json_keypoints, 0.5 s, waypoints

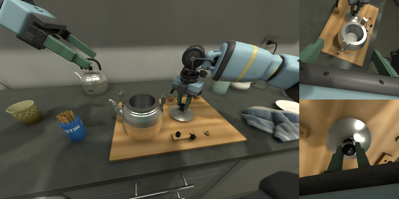R 492 -265 69, 0 -1 -100, -88 -47 0, 27. L 491 61 292, 5 -71 -70, -100 -7 0, 110. Base. Head -15 34. Camera 178 -23 347, 80 -21 -56, -26 -97 0
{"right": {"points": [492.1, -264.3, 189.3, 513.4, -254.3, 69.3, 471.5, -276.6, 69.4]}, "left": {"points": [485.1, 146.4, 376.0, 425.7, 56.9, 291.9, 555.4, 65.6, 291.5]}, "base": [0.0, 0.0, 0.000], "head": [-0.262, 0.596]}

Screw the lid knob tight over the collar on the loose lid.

{"right": {"points": [493.1, -264.2, 184.9, 502.7, -269.7, 65.0, 484.2, -262.2, 64.8]}, "left": {"points": [485.6, 147.3, 375.3, 426.0, 57.2, 291.9, 555.6, 66.4, 290.5]}, "base": [-0.3, 0.0, 0.000], "head": [-0.262, 0.594]}
